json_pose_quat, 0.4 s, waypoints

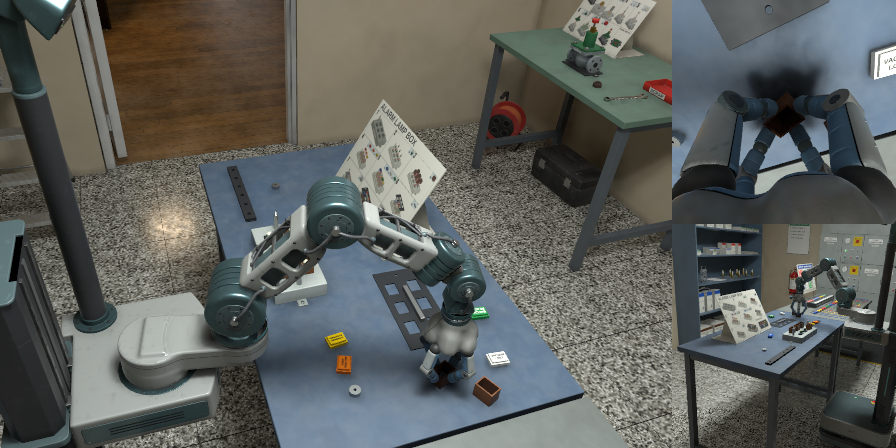R 632 -142 42, 0 1 -100, 37 -93 -1, 28, tips 0 -24 157, 29 0 158, 0 23 157, -30 0 158. Base. Camera 123 -855 1045, 27 75 -60, 95 -31 3
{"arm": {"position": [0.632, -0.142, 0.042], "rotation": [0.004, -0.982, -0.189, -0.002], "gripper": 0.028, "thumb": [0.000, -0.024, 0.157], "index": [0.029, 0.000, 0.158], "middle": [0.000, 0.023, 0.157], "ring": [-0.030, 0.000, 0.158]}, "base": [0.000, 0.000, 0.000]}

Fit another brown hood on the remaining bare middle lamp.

{"arm": {"position": [0.635, -0.100, 0.092], "gripper": 0.014, "thumb": [0.000, -0.020, 0.155], "index": [0.019, 0.000, 0.155], "middle": [0.000, 0.016, 0.154], "ring": [-0.020, 0.000, 0.155]}}
